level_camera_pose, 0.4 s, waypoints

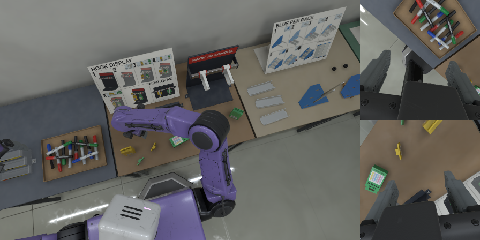R -199 890 220, 1 100 0, -95 0 32, 78. L -614 738 86, 1 100 1, 64 -2 77, 94. Base. Camera 1919, 0 95 30, 100 0 0
R450723305501600500405500532078 L346684271501600501564498577094 B500500500

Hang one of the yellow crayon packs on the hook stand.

R432733291500600500405500469078 L345685271500600500563500577094
